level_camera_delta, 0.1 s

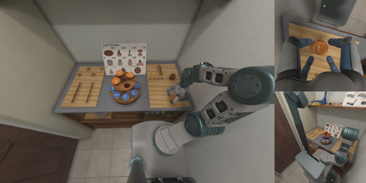R 300 632 358, 0 100 0, -88 0 48, 73, tips 0 -46 157, 46 0 157, 0 45 158, -46 0 158. Base. Camera 729, 0 84 54, 100 0 0

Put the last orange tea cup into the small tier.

R500518500500500500503t500499500i501500500m500501500r499500500 B500500500
